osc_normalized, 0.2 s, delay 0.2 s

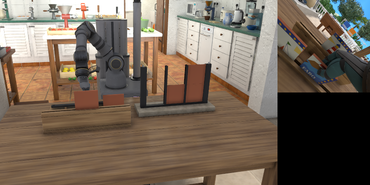R 497 -184 872, 5 1 -100, 100 0 5, 4, tips 13 29 104, 21 45 106, 5 46 105. Base. Camera 1632 -156 1339, -92 18 -36, 19 98 1

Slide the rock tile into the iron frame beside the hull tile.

[-0.001, 0.000, 0.180, 0.000, 0.000, 0.000, 1.00, 0.000, 0.000, 0.000, 0.000, 0.000, 0.000, 0.000, 0.000, 0.000, 0.000, 0.000, 0.000]
